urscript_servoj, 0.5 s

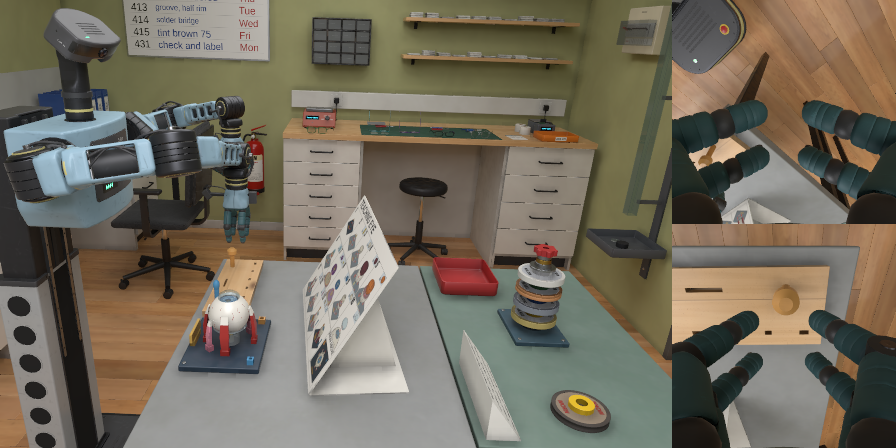R joints 101 -2 -104 85 103 -77 -7, 399 95 114, -1 -1 -100, -2 100 -1, 35, tips 19 -25 131, 19 26 131, -19 25 131, -19 -25 131. L joints 138 93 -123 132 -82 103 91, 335 344 202, 0 0 -100, 64 77 0, 20, tips 19 18 109, 19 -18 109, -19 -18 109, -19 18 109. Torso joints 727. Base. Camera 685 -1222 638, -1 94 -34, 100 3 3
servoj([1.7627, -0.0379, -1.8214, 1.4776, 1.7960, -1.3437, -0.1273]) # right
rq_move(175) # right
set_thumb([0.019, -0.025, 0.131]) # right
set_index([0.019, 0.026, 0.131]) # right
set_middle([-0.019, 0.025, 0.131]) # right
set_ring([-0.019, -0.025, 0.131]) # right
servoj([2.4101, 1.6165, -2.1460, 2.2964, -1.4257, 1.7929, 1.5838]) # left
rq_move(209) # left
set_thumb([0.019, 0.018, 0.109]) # left
set_index([0.019, -0.018, 0.109]) # left
set_middle([-0.019, -0.018, 0.109]) # left
set_ring([-0.019, 0.018, 0.109]) # left
set_torso([0.727])
set_base([0.000, 0.000, 0.0000])

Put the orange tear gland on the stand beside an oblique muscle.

servoj([1.7364, -0.0477, -1.8407, 1.4686, 1.7686, -1.3128, -0.1237]) # right
rq_move(174) # right
set_thumb([0.019, -0.026, 0.131]) # right
set_ring([-0.019, -0.026, 0.131]) # right
servoj([2.4100, 1.6175, -2.1462, 2.2952, -1.4257, 1.7925, 1.5819]) # left
set_index([0.019, -0.017, 0.109]) # left
set_ring([-0.019, 0.017, 0.109]) # left
